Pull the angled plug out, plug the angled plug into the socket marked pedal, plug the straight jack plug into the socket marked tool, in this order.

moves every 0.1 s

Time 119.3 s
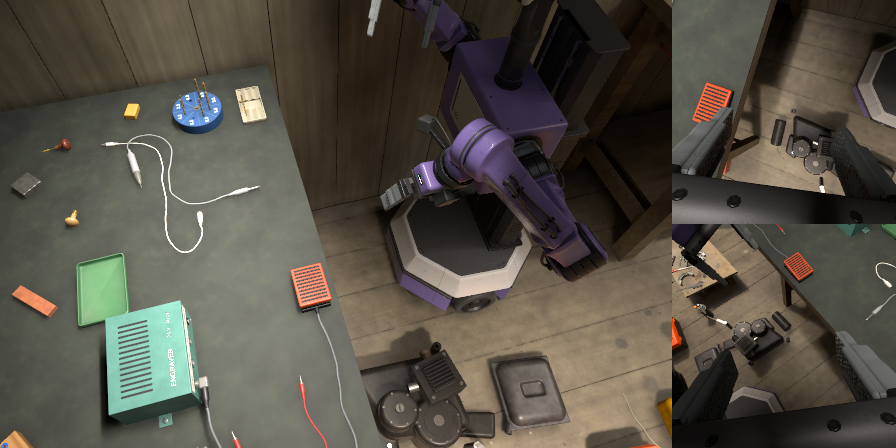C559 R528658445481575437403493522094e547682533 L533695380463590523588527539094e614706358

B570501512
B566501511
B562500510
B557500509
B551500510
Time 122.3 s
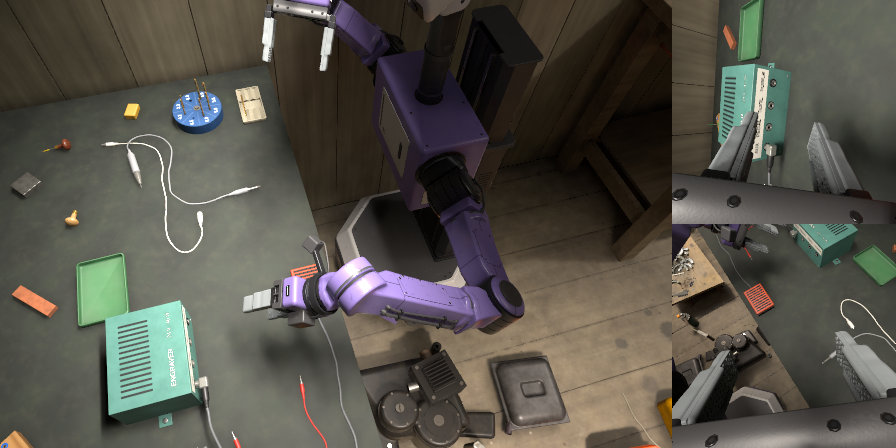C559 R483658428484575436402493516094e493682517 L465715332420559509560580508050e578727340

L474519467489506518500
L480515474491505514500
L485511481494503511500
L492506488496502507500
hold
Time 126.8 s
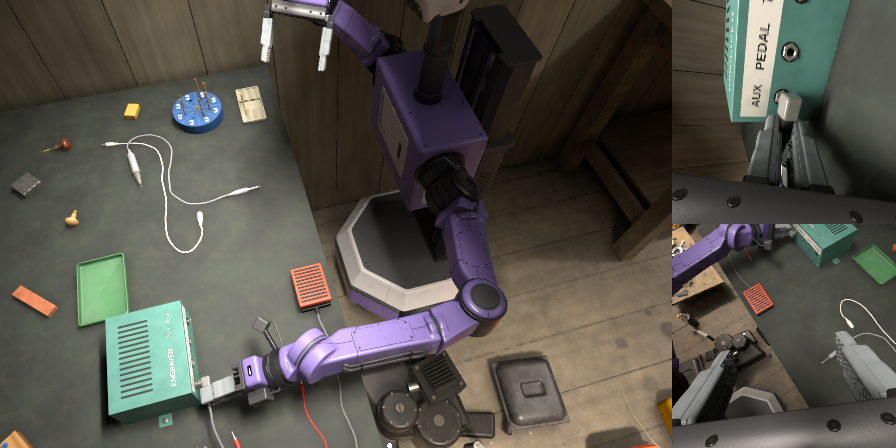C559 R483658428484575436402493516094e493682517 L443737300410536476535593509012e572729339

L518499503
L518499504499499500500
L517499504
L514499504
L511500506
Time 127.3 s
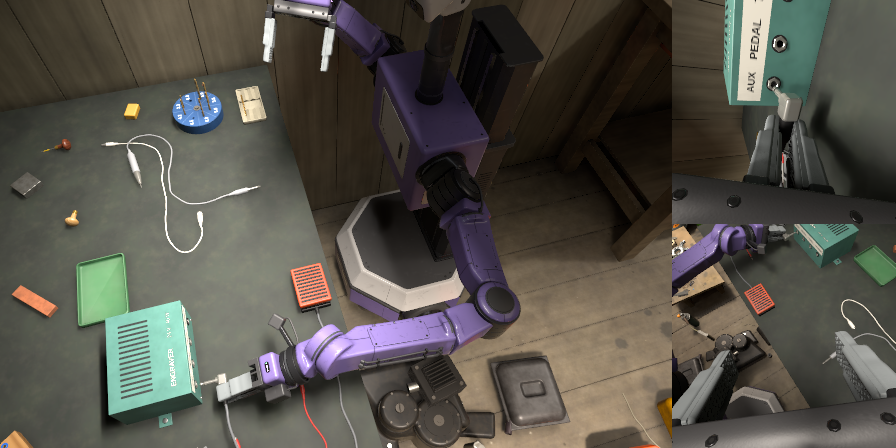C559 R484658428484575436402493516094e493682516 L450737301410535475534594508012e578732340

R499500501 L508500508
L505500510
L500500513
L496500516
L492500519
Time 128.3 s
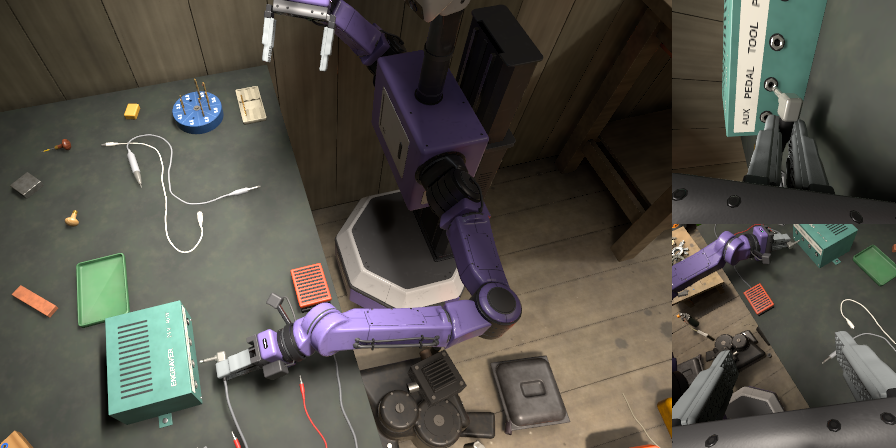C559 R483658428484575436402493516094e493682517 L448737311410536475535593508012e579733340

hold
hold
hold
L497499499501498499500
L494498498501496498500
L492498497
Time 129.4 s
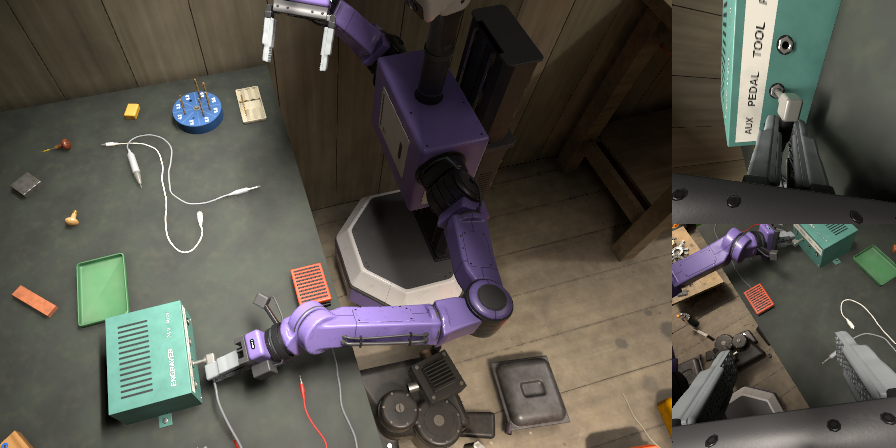C559 R484658428484575436402493516094e493682517 L443737310412538473536593510012e574729339

L491499498
L491499498
hold
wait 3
L499500500500500500500
hold
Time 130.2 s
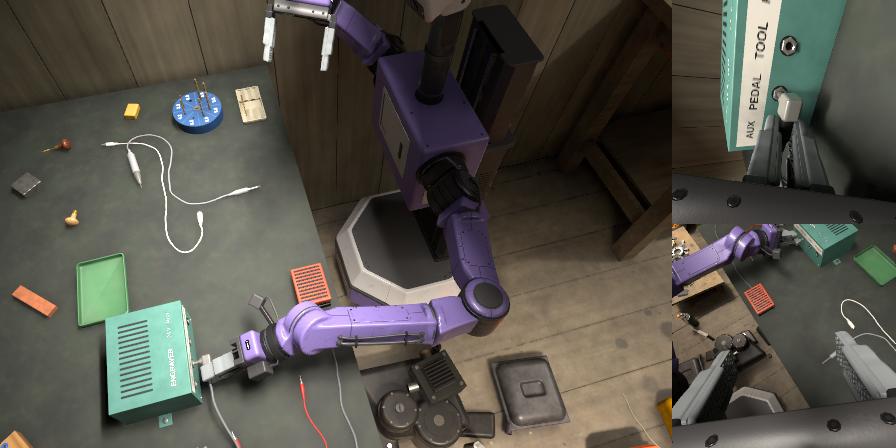C559 R484658428484575436402493516094e493682517 L442737310412538472537592511012e572728340

hold
hold
L499500500
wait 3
L499500500500500500510
L499500500500500500507
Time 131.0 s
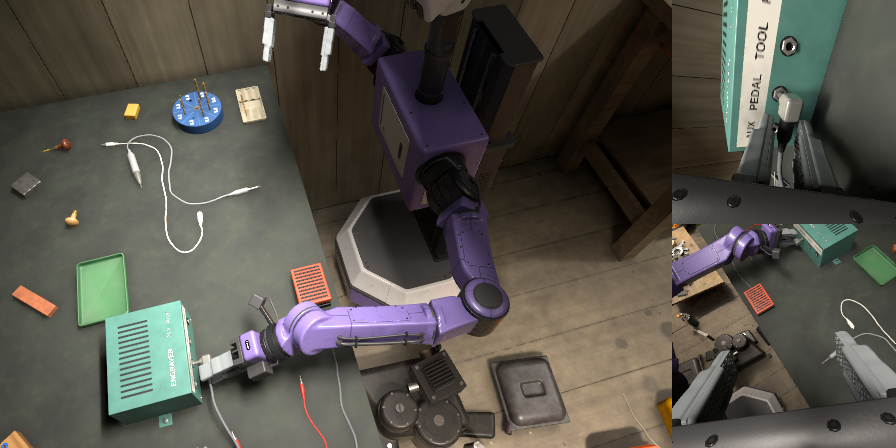C559 R483658428484575436402493516094e493682517 L441737310412538472537592511022e572728340

hold
hold
L502499501
L506497502500502501500
L511495504501503501500
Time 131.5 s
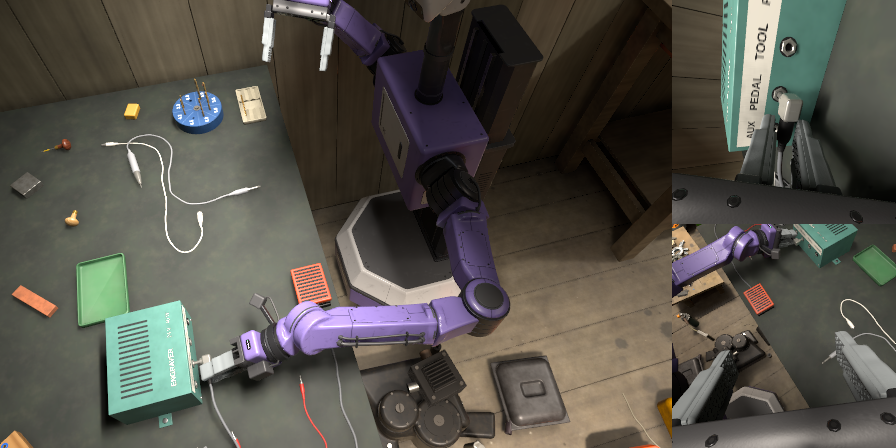C559 R483658428484575436402493516094e493682517 L442737310411538473536593510019e572728340

L513494506501503501500
L512495510501502500481
L508499513500501500500
L503504515
L499508514
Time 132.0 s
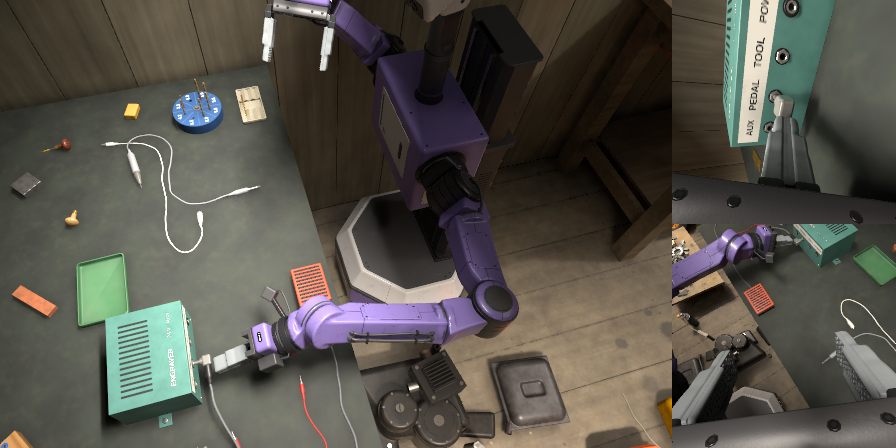C559 R483658428484575436402493516094e493682517 L446736314411538475536593510000e577731340

L496509512
L494507508
L493504504
L493502501
L494501499
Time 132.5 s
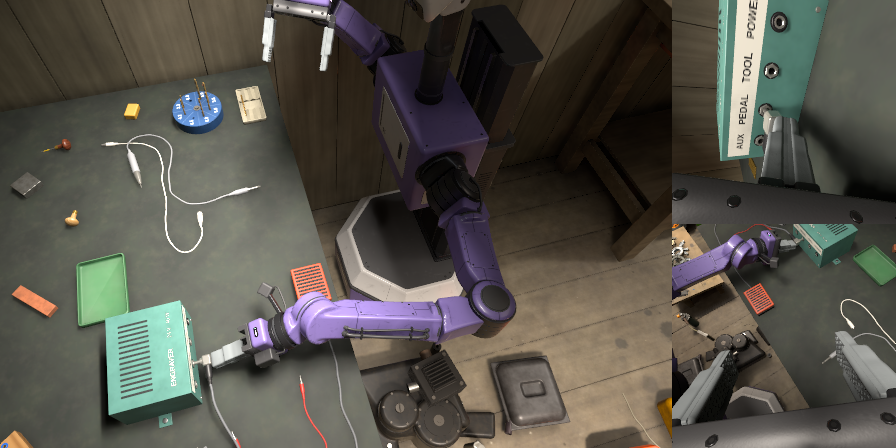C559 R484658428484575436402493516094e493682517 L444739317411538476536593510000e576730340

L494500498
L493500498
L491501498
L490501497
L490501497
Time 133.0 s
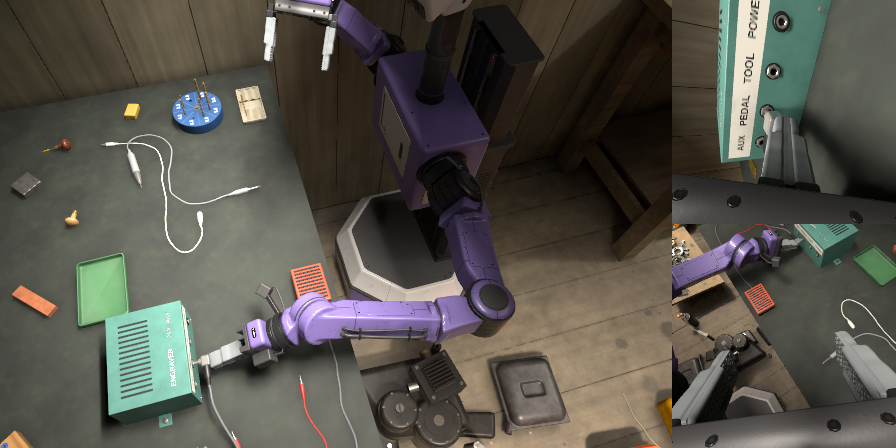C559 R484658428484575436402493516094e493682517 L443738317411538476536593510000e575730340

L489501497
L489501498
L491501497
L492501498
L492501498
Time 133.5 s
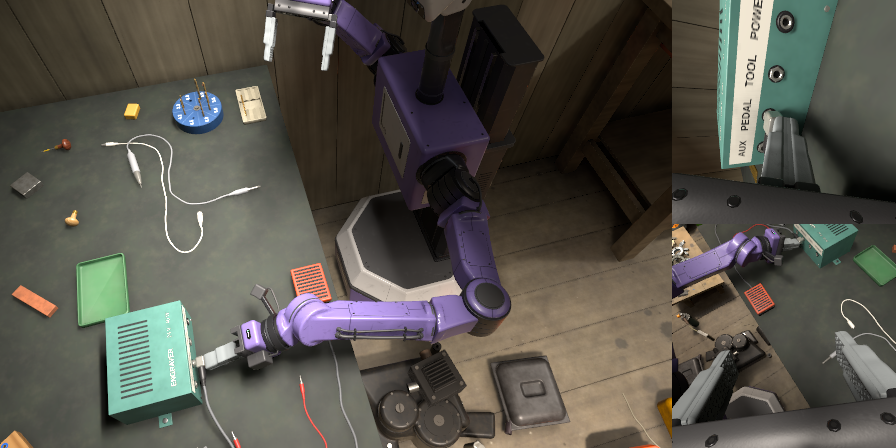C559 R484658428484575436402493516094e493682517 L441738316411538476536593510000e572728340

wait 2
L494501498
L498500499
L503498500500500500500
L509496502501500500500
L514492506503499500500
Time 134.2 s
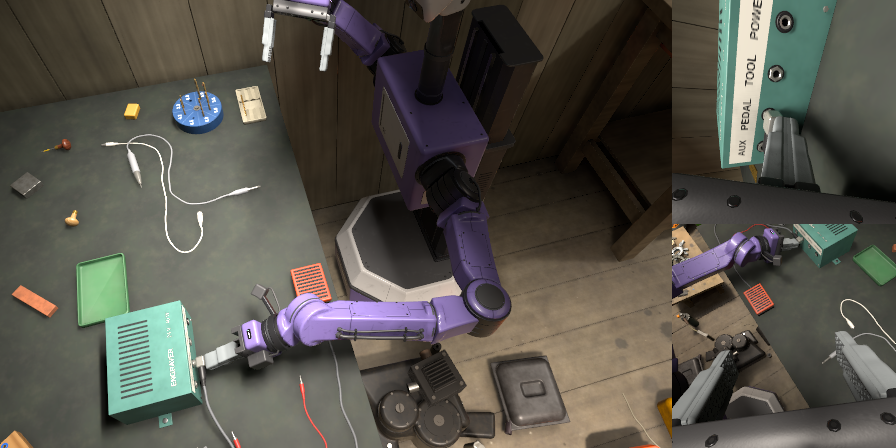C559 R483658428484575436402493516094e493682517 L442738316411538476537592511000e573729340

L518488514512495498500
L521484522522490496500
L518482530533486494500
R500500500 L515482535539483493500
R500500500 L511483539542479493500
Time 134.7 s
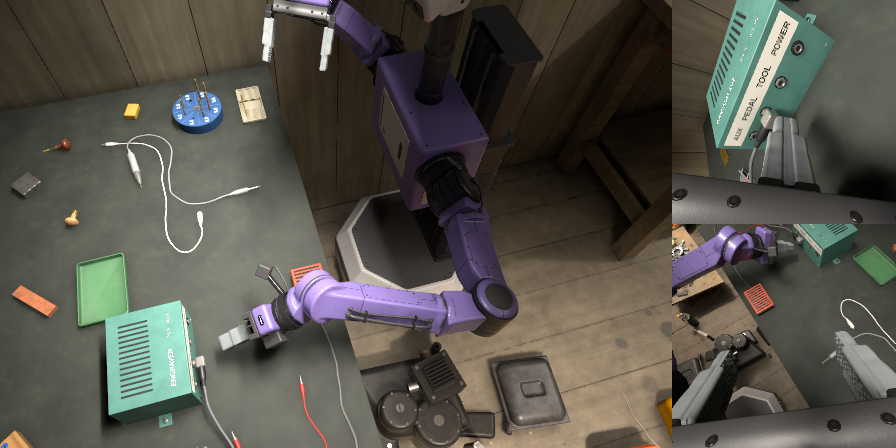C559 R483658428484575436402493516094e493682517 L449732325416550478538581544000e576728340

L508485541541477493500
L504487542540474492500
L501488541539472492500
L499490541538470492500
L498491541537469492500
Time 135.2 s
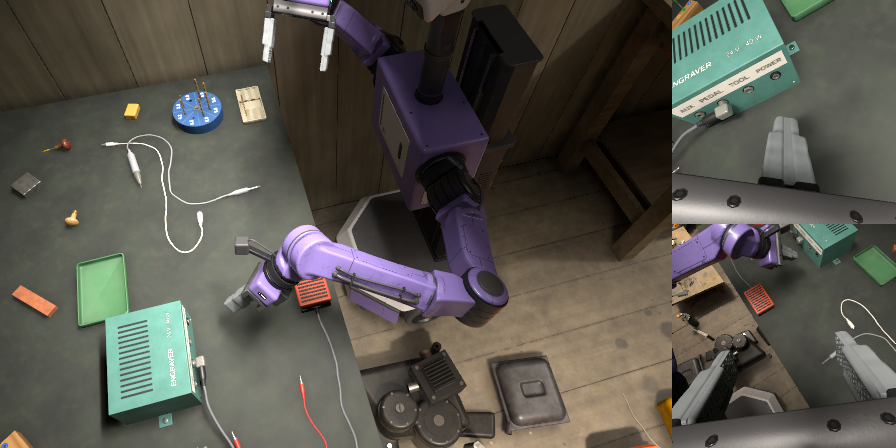C559 R483658428484575436402493516094e493682517 L451727342430570485518537591000e568718341

L497492541535468492500
R500500501 L496493541534467492540
L495494541533465492500
L495495541532464492500
L495495540530463492500
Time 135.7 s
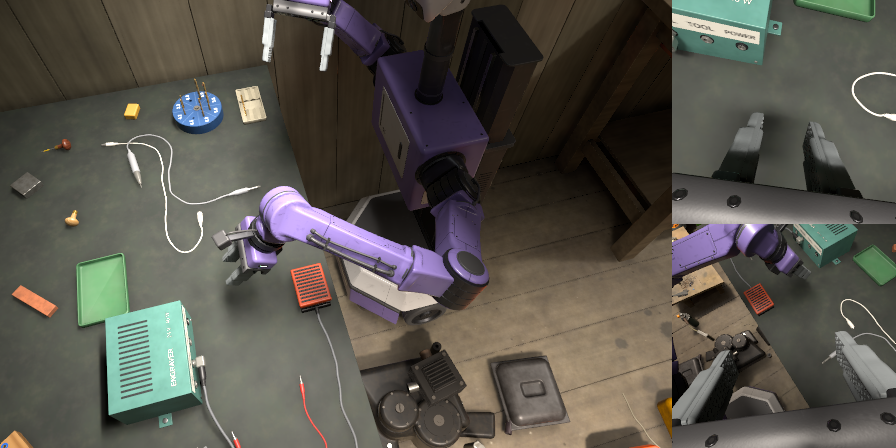C559 R483658428484575436402493516094e493682517 L450724359445583493472489595040e557708346

L495495540528462492500
L495496540526460491500
L495497539524459490500
L495498538523458490500e472489517
L496499537521458490500
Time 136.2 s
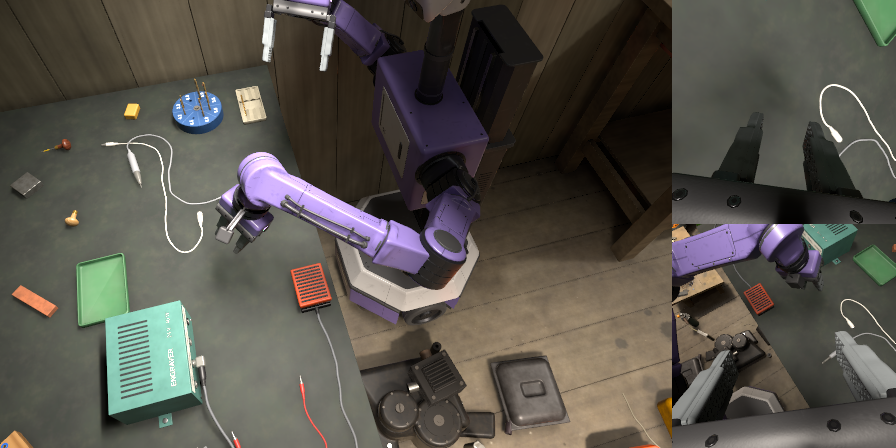C559 R483658428484575436402493516094e493682517 L448722376460592499423467555040e546701353

L496500536519457489500
L496501536517457488500
L496501536516456487500
L497502535514456487500
L497504534512455487500
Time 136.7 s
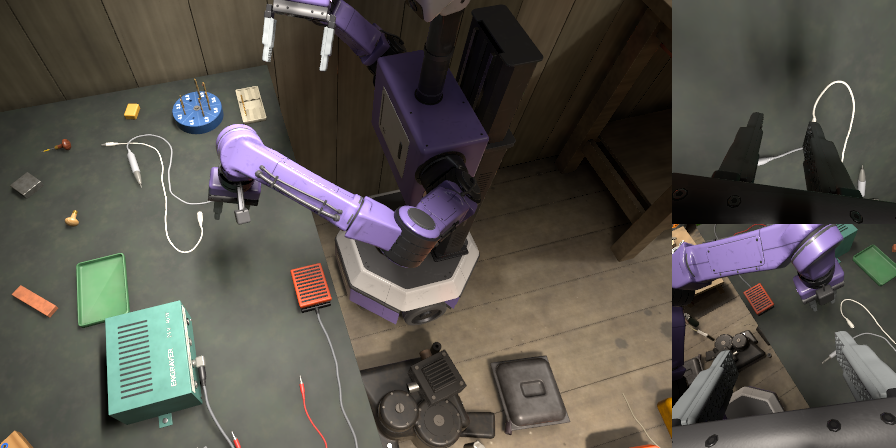C559 R483658428484575436402493516094e493682517 L447723391476597503403477490040e534697362

L497505532510454487500
L497506531508454487500
L497508530507454487500
L497509529504454487500
L498510528502454487500
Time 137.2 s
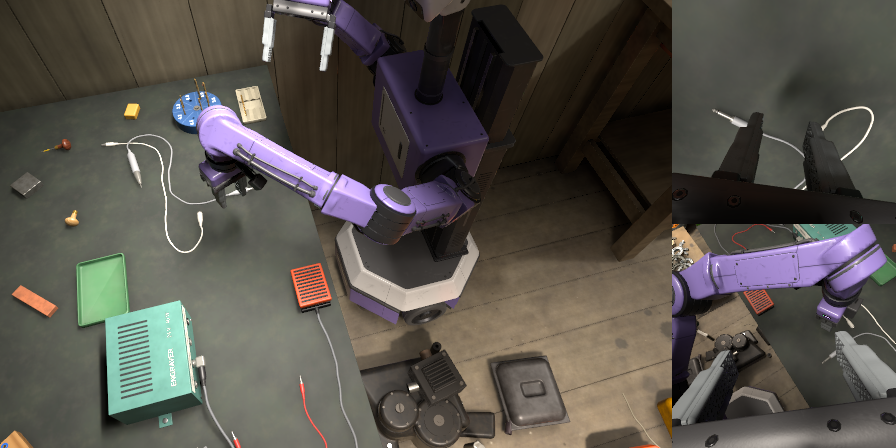C559 R483658428484575436402493516094e493682517 L446725404494600504429498430040e524696373

L499511526500454486500
L499513525499454485500
L499513524498454484500
L499514524497455484500
L499513523497458485500
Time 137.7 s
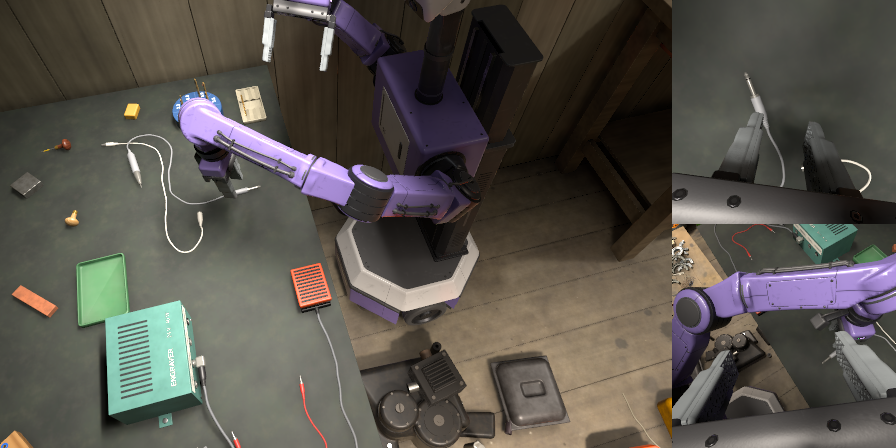C559 R483658428484575436402493516094e493682517 L445731414513599504489506401040e515697386

L499511521497463487500
L499508517497471489500
L499506512498479492500
L500504507499487495500
L500502503
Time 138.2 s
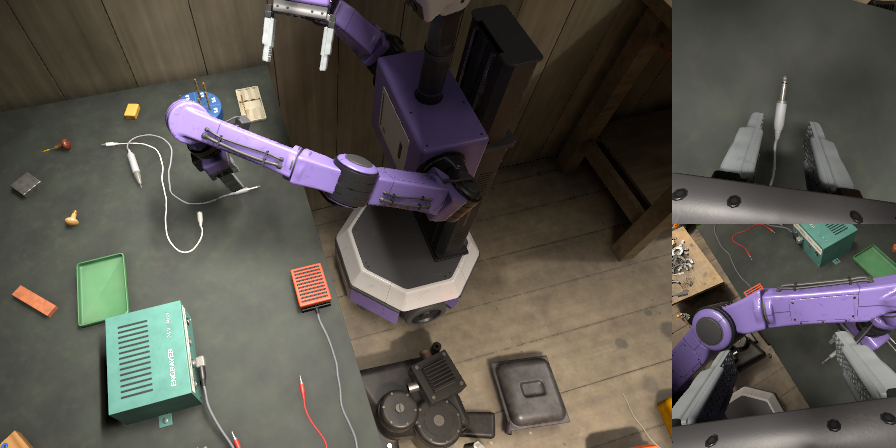C559 R483658429484575436402493516094e493682517 L445734421526596509530500405040e510700395

hold
hold
hold
L501505501500501500488
L502511502500500501500
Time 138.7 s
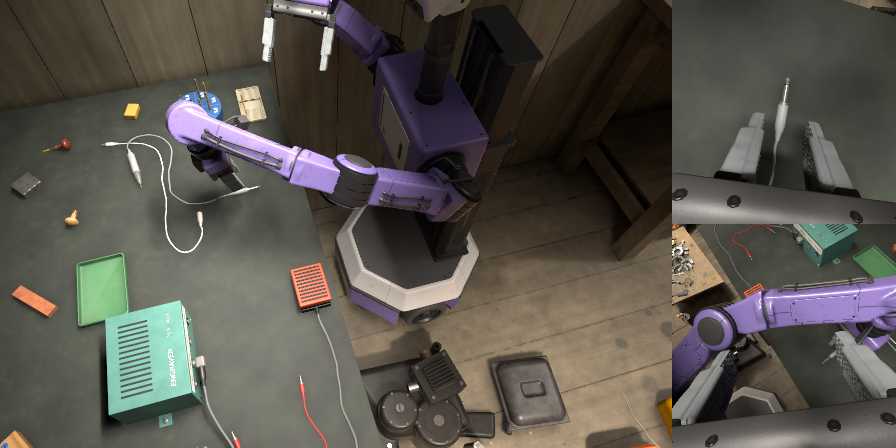C559 R483658428484575436402493516094e493682517 L445735421526596509532500405028e510701395

L503519502
L502523502
L502526502500500500500e497519482
L501524502e493527483
L500519500e494527485
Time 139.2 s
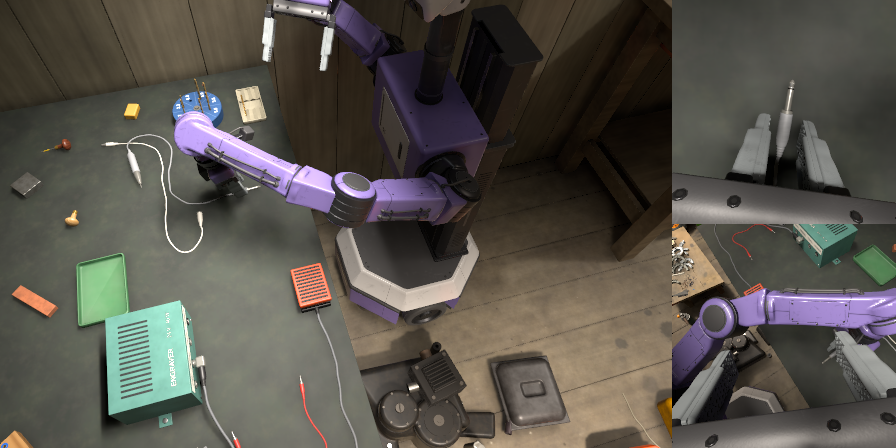C559 R483658428484575436402493516094e493682517 L446745422526596509532500405028e509706388

L500513499e495521490
L500507499e497512495
hold
hold
L500500500500500500472
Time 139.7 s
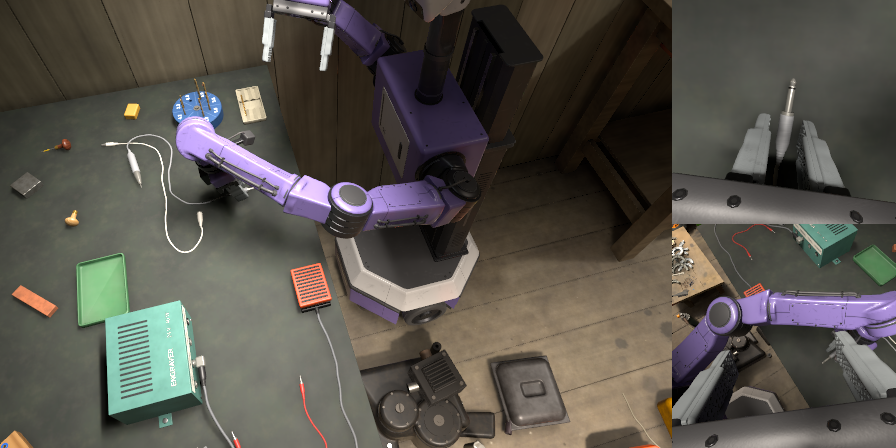C559 R483658428484575436402493516094e493682517 L446747422526596509532500405027e508712385

hold
hold
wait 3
L500494500500503500500
L500487500500507500500
L501477500500512500500
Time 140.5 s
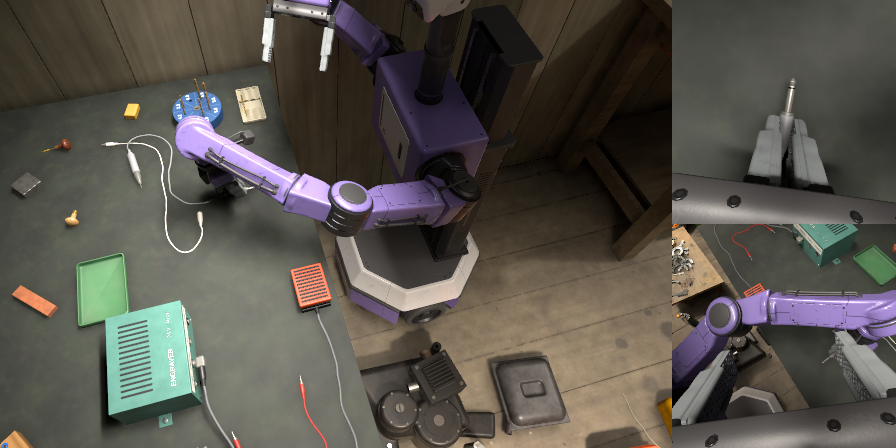C559 R483658428484575436402493516094e493682517 L446746422526596508530500404012e508711386

L501470500500517500500
L501466497500520500500
L501465494500523500500
L501469490500524500500e507473530
L501474486500525500500e507476528
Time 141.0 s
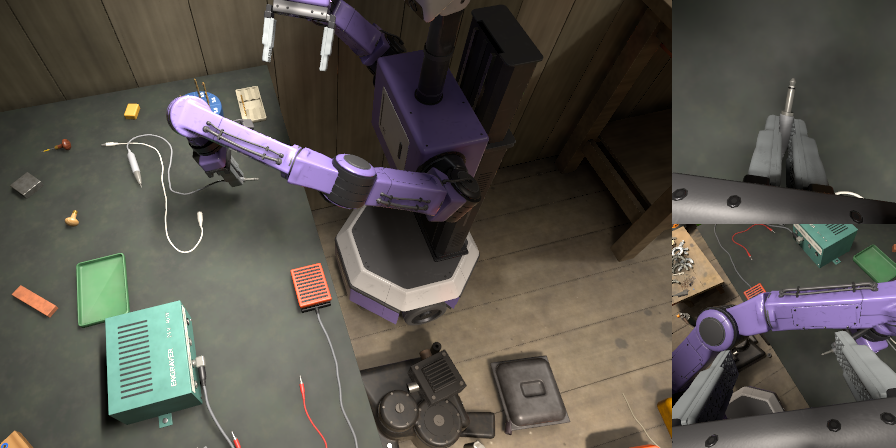C559 R483658428484575436402493516094e493682517 L446733420528596501501501400012e509700397

L501480482499525500500
L501483479499525500500
L501487477500525500500
L501490476500525500500
L501493474500525500500
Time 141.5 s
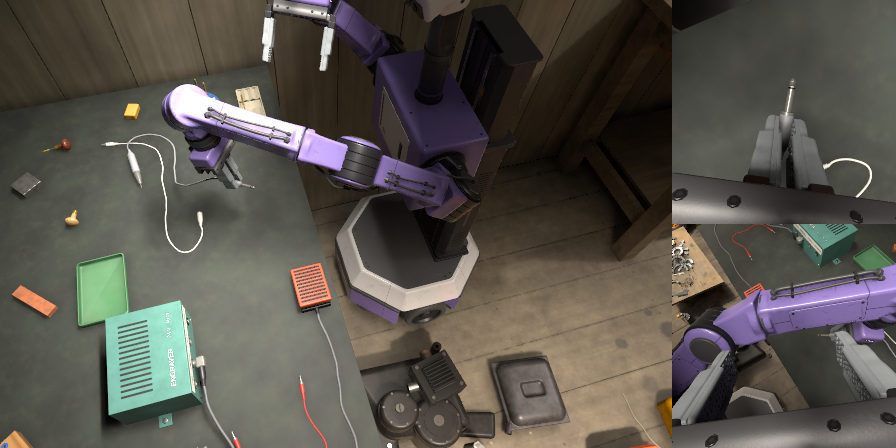C559 R483658428484575436402493516094e493682517 L446726412526596491466501406012e512694402

L501494473499525500500e509490493
L501495473500525500500
L501495473500525500500
L501495473500525500500
L500495473500525500500
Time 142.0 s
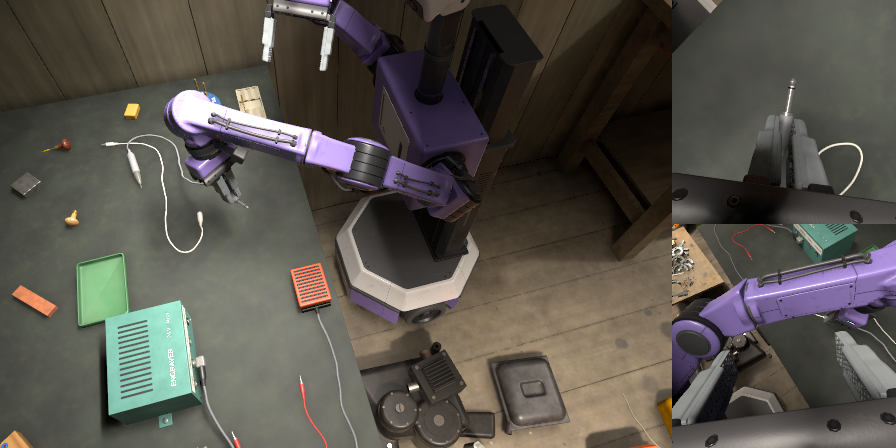C559 R483658428484575436402493516094e493682517 L447724400521596482434500425012e516691397

L500495473500525500500
L500495473500525500500
L501496474499525500500
L501496474499525500500
L500496474500525500500
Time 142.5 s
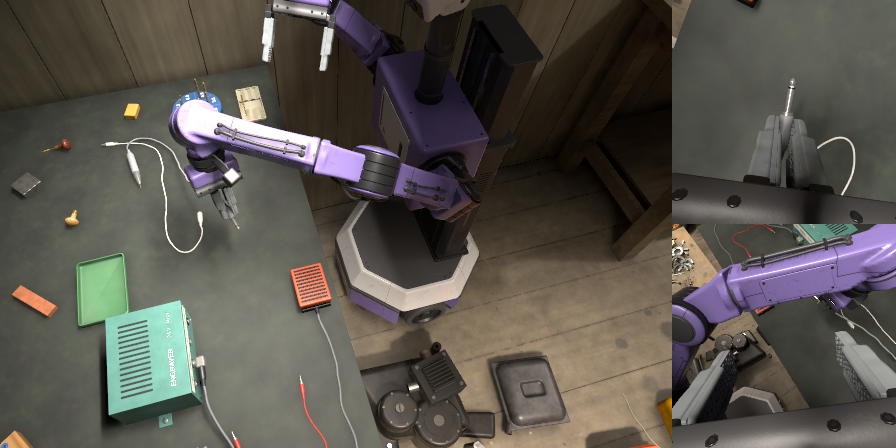C559 R483658428484575436402493516094e493682517 L447722389513596476412500453012e520688391

L500496474500525500500
L500497474500525500500
L500497473500525500500
L501498473500524500500
L500499474500524500500
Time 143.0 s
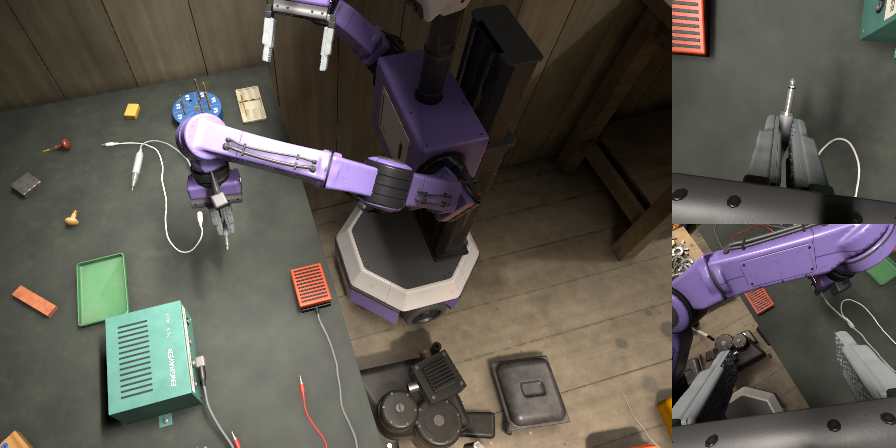C559 R483658428484575436402493516094e493682517 L446721378504596473401501488012e525687383

L500500474500525500500
L500501474500525500500
L501502474500525501500
L501502474500525501500
L501503474500525500500
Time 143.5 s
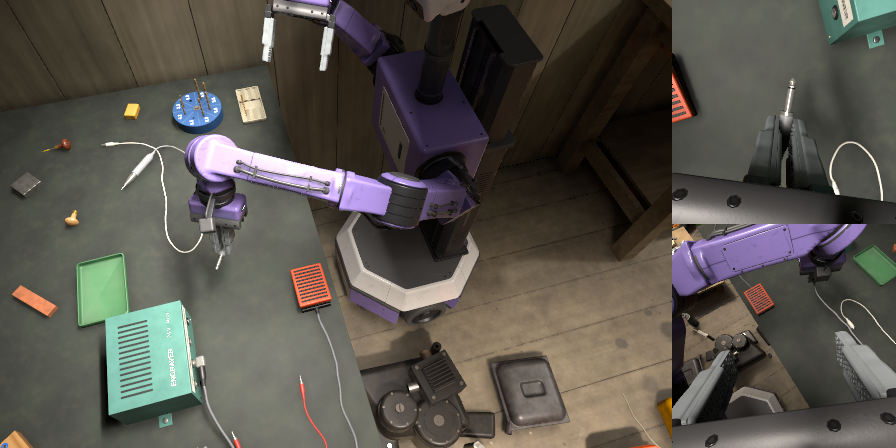C559 R483658428484575436402493516094e493682517 L446721367494596473403500524012e531688374

L501504473500525500500
L501506473500525500500
L501507473500525500500
L501509474500525500500
L502510474500524500500
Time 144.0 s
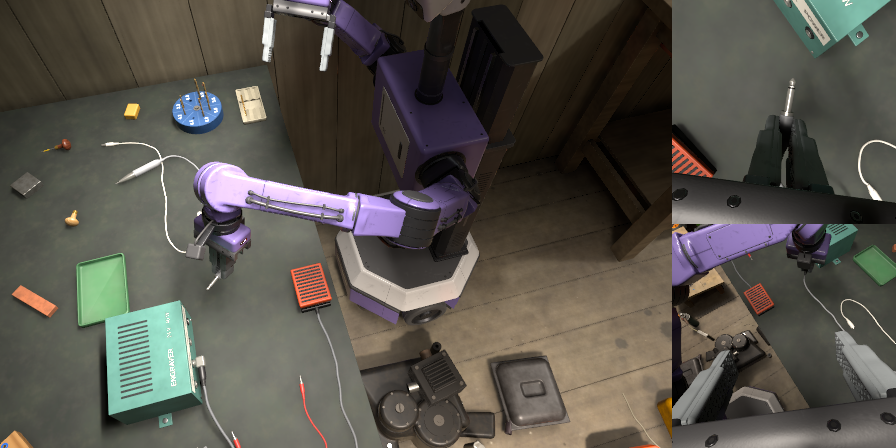C559 R483658428484575436402493516094e493682517 L447724356485596477418500557012e536692366

L502512473500524500500
L502513473500524500500
L502514473500525500500
L502514473500525501500
L503515473500525501500
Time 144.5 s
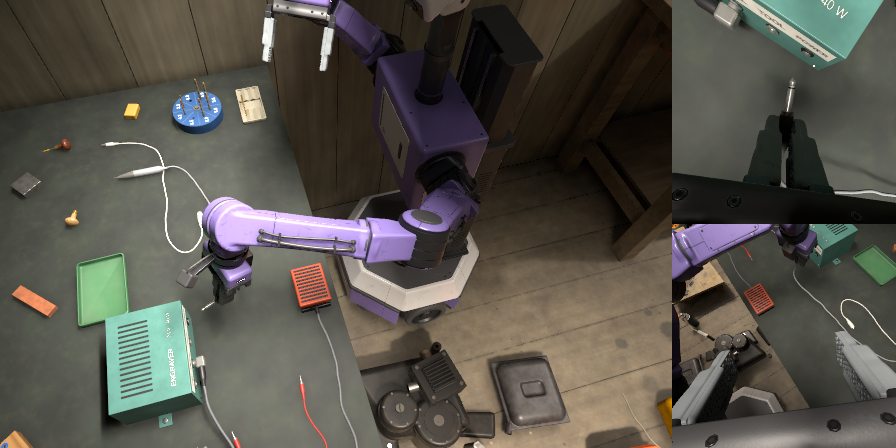C559 R483658428484575436402493516094e493682517 L447729344478596484443500582012e541697359

L503515472500524500500
L502515472499523500500
L500514472499520500500
L498513475500514500500
L496510478
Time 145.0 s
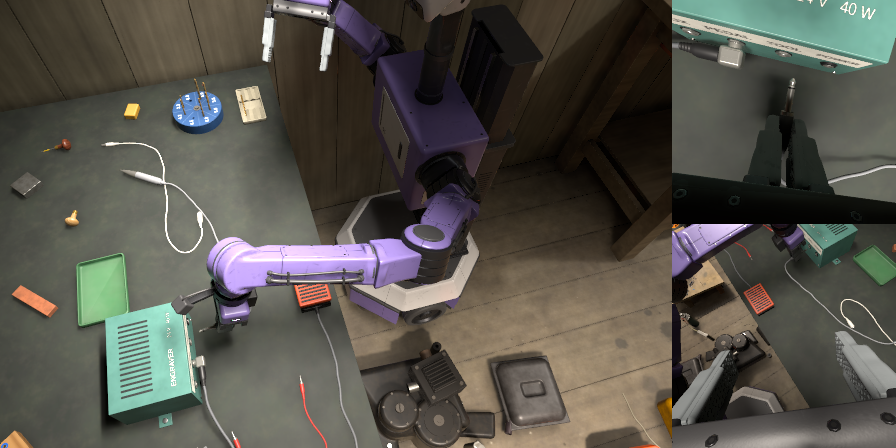C559 R483658428484575436402493516094e493682517 L448735334474596491470501595012e542702355

L496507486
L498503493
hold
hold
hold
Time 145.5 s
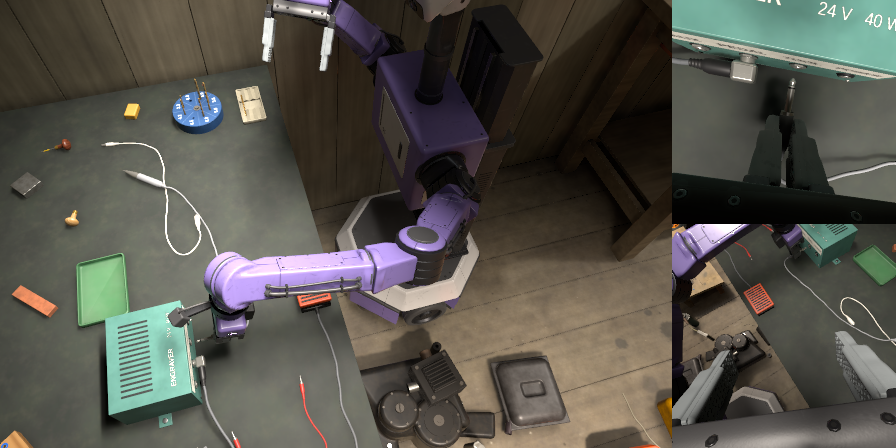C559 R483658428484575436402493516094e493682517 L446737329474596492474500596012e540703355

hold
hold
hold
L496499499499501501500
L493500498
L490500498
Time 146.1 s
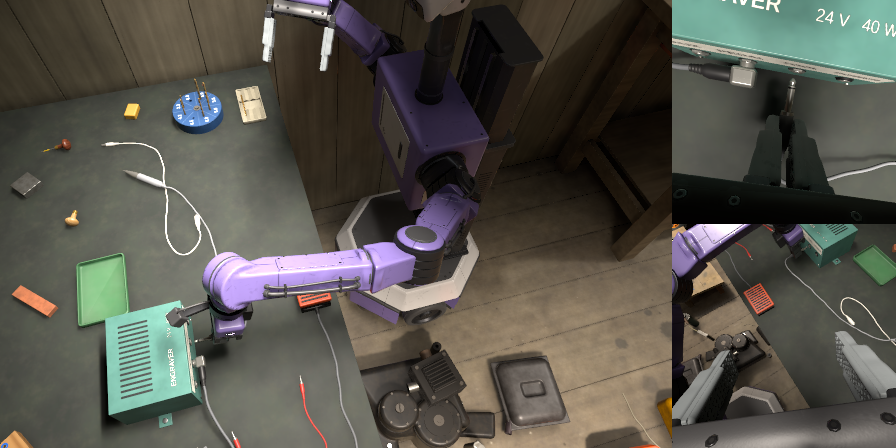C559 R483658428484575436402493516094e493682517 L445737329473596492474501597012e539703355

L490500498
L490500498500500501500
L490500497
L489500496499500502500
L490500496
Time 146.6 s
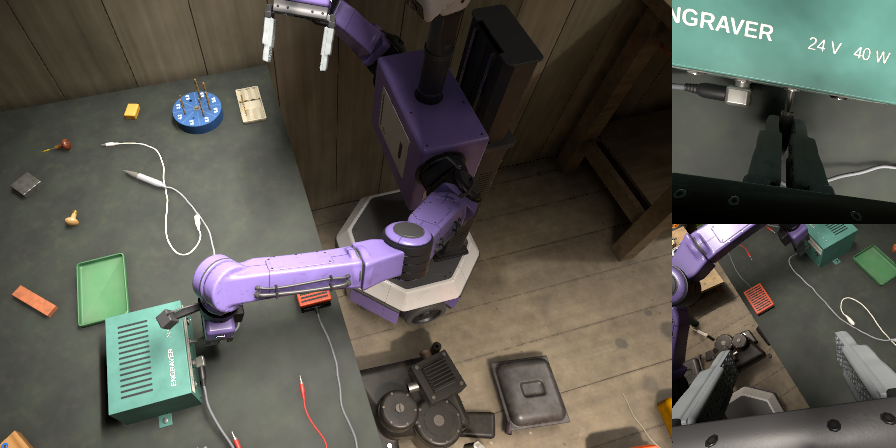C559 R483658428484575436402493516094e493682517 L441737328472596492474500597012e534704358

L490500497499500502500
L490500497
L490500497
L491500496
L490500496
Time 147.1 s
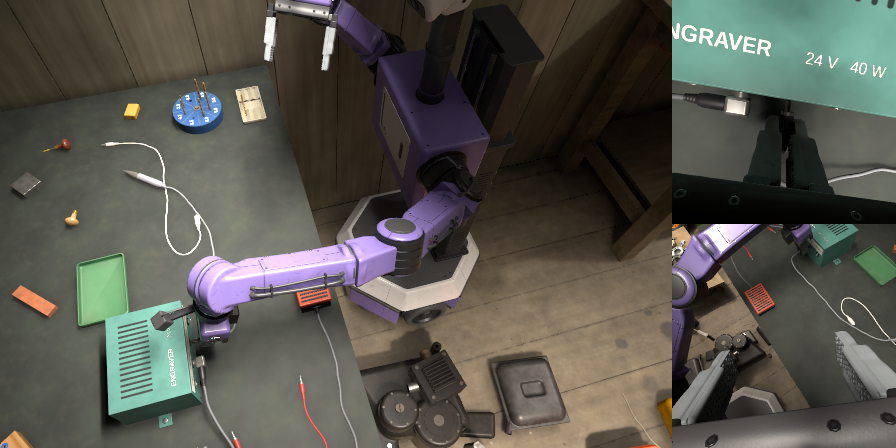C559 R484658429484575436402493516094e493682517 L439737328472596493474500597012e530705360

L489500496
L489500496
L490500496
L491501497
L492501497
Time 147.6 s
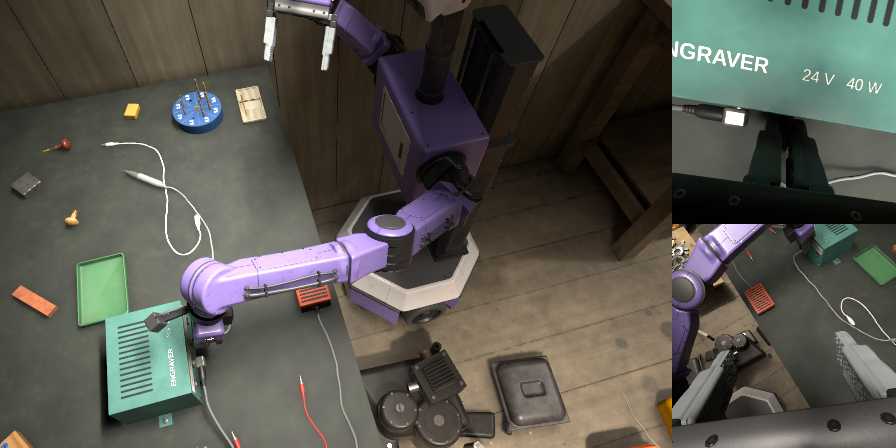C559 R484658429484575436402493516094e493682517 L437737327472596492474500597012e526706363

L494500497
L496500498499500501500
L499500499
L502500500
hold
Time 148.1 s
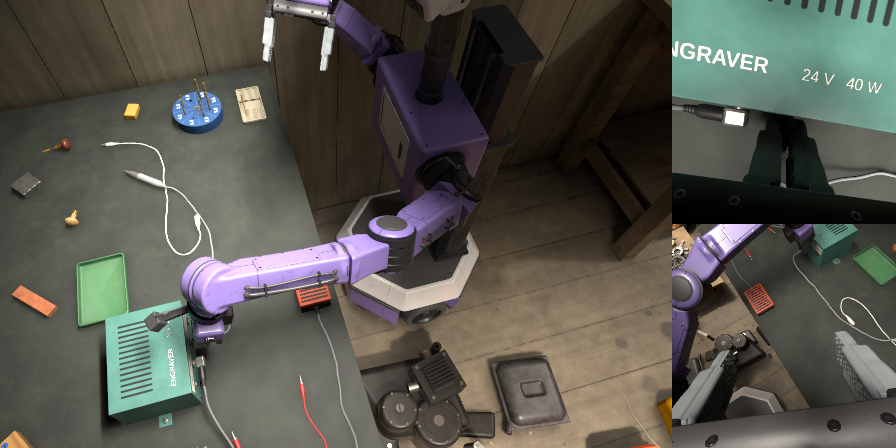C559 R483658428484575436402493516094e493682517 L437737327472596492474501597012e527706362

L501500500500500500500
hold
hold
L501500500
hold
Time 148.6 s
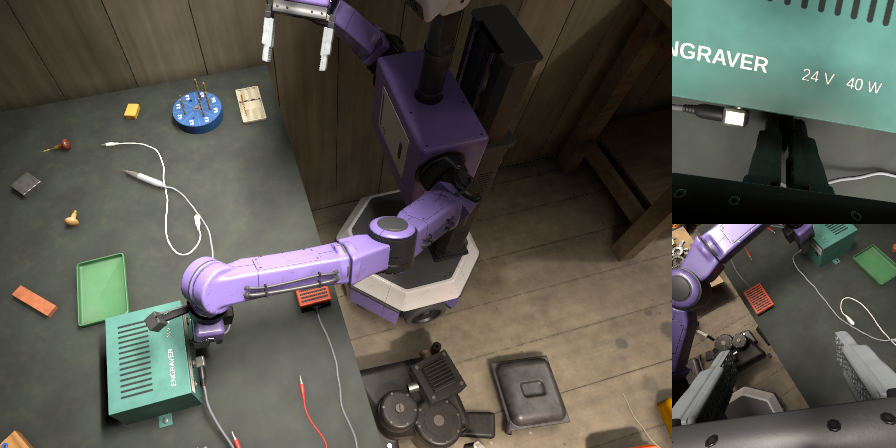C559 R483658428484575436402493516094e493682517 L437737327472596492474501597012e528705362

L502500500500500500510
L501500500
hold
hold
L501496501
